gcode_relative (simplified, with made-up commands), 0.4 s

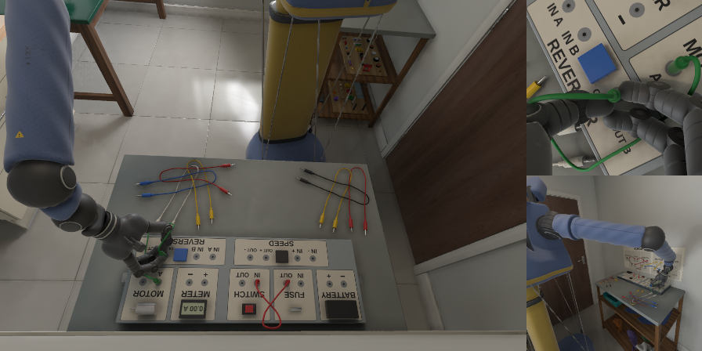R 730 -656 45, 16 42 -89, 70 -69 -19, 0, tips 0 -11 159, 15 13 162, -15 0 157. Base. Camera 961 -482 793, -49 17 -86, 21 97 8

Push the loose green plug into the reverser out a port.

G91 G1 X-0.2 Y0.1 Z-11.4 A-7.6 B2.2 C2.0 S0.6
M100 (index) 0.0 -0.8 -0.9
